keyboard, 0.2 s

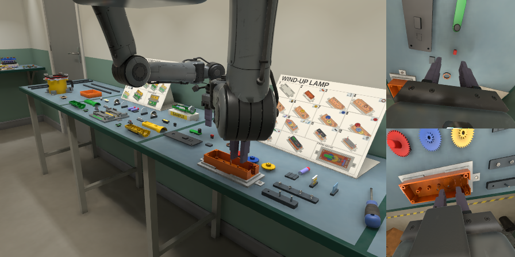R 146 378 794, 0 100 0, 71 0 -71, 27. L 84 365 1102, 0 100 0, 71 0 71, 44. Base. Camera 1245, 0 34 94, 100 0 0

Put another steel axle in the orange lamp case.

R> d26 r2 s37
